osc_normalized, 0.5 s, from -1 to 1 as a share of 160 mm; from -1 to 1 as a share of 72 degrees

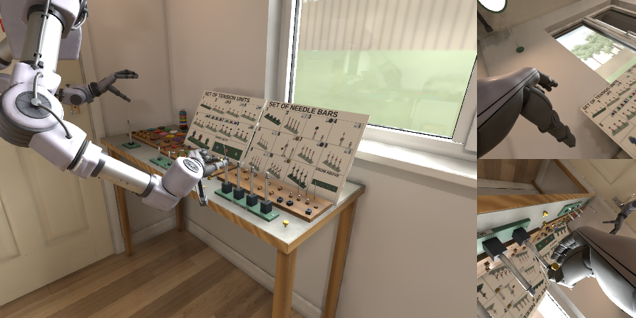R 378 -398 123, 98 19 0, -18 94 -30, 19, tips 15 30 124, 22 64 125, 5 64 125, -11 40 66, -27 38 59. L 289 257 288, 92 -15 -37, -34 20 -92, 96, tips 15 12 123, 26 -105 124, 5 -106 125, -16 -106 122, -40 -102 103. Base. Camera -10 -1086 434, 52 78 -35, 84 -55 1

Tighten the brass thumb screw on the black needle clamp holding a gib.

[0.001, -0.003, 0.011, -0.629, -0.122, -0.007, 0.60, 0.000, 0.000, 0.000, 0.000, 0.000, 0.000, 0.000, 0.000, 0.000, 0.000, 0.000, 0.000, 0.000, 0.000, 0.000, 0.000, 0.000, 0.000, 0.000, 0.000, 0.000, -1.00, 0.000, 0.000, 0.000, 0.000, 0.000, 0.000, 0.000, 0.000, 0.000, 0.000, 0.000, 0.000, 0.000, 0.000, 0.000, 0.000, 0.000, 0.000]
